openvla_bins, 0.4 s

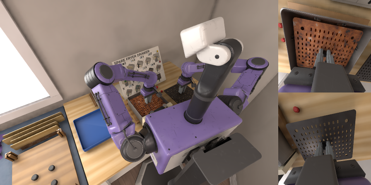R 317 -11 1002, 0 69 72, 85 -39 37, 13. L 61 58 930, 1 69 73, 84 -39 37, 13. Base. Camera 796, -1 -69 -72

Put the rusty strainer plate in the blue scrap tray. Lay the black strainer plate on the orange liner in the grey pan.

81 110 82 128 128 128 0 112 88 73 128 128 128 0 128 128 128
